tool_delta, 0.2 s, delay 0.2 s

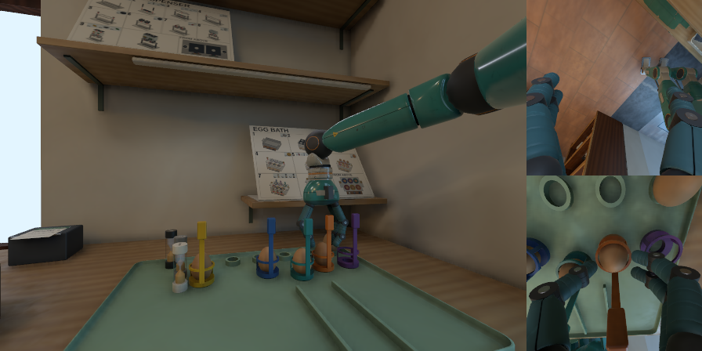R 145 158 535, 2 100 -5, 97 -1 24, 41, tips 0 -30 145, 12 29 146, -12 28 146. L -429 -12 -330, 0 100 0, 70 0 72, 126, tips 0 75 145, 12 -74 147, -12 -74 147. Base. Head -46 0. Camera 230, 0 0 100, 100 0 0

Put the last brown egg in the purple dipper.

R500499510500500500499t500501500i500500500m500500500 L500500500 B500500500
